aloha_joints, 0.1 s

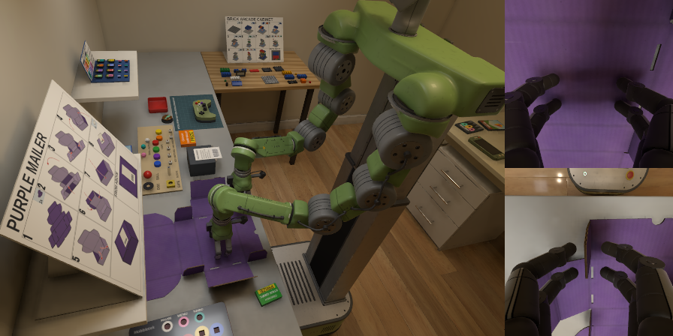R joints -20 -30 49 86 131 133 58, 365 -93 848, -1 -1 -100, -6 100 -1, 30, tips 18 -22 146, 18 23 147, -18 23 146, -18 -23 146. L joints -19 1 22 75 140 120 71, 467 59 796, 2 -1 -100, -4 100 -1, 69, tips 16 41 145, 18 -44 146, -18 -45 146, -18 43 145. Torso joints 763. Base. Camera 607 676 1767, -25 -69 -68, -96 24 11
[-0.339, 0.014, 0.385, 1.309, 2.439, 2.087, 1.245, 0.55, 0.016, 0.041, 0.145, 0.018, -0.044, 0.146, -0.018, -0.045, 0.146, -0.018, 0.043, 0.145, -0.351, -0.528, 0.856, 1.498, 2.279, 2.325, 1.007, 0.24, 0.018, -0.022, 0.146, 0.018, 0.023, 0.147, -0.018, 0.023, 0.146, -0.018, -0.023, 0.146, 0.763, 0.000, 0.000, 0.000]

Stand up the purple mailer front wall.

[-0.343, 0.027, 0.354, 1.281, 2.452, 2.043, 1.276, 0.58, 0.019, 0.043, 0.146, 0.018, -0.046, 0.147, -0.018, -0.046, 0.147, -0.018, 0.043, 0.147, -0.348, -0.508, 0.818, 1.493, 2.311, 2.280, 1.033, 0.23, 0.018, -0.022, 0.146, 0.018, 0.023, 0.147, -0.018, 0.022, 0.146, -0.018, -0.022, 0.146, 0.762, 0.000, 0.000, 0.000]
